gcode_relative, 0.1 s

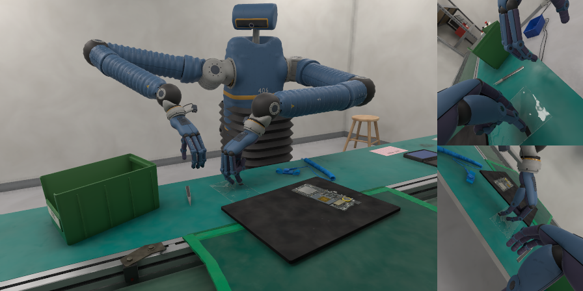R 513 -500 56, 0 0 -100, 97 26 0, 93, tips 15 -13 141, 23 95 142, 6 95 142, -10 96 137. L 663 -400 24, 0 -1 -100, -16 99 0, 0, tips 17 -31 144, 16 -57 142, 6 -35 81, -9 -32 70. Camera 1383 -706 358, -91 32 -28, 34 94 -5

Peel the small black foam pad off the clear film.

T1 G91 G1 X-0.1 Y-0.1 Z0.0 A0.0 B0.0 C0.0 S92.6
T2 G91 G1 X0.3 Y-0.5 Z-3.4
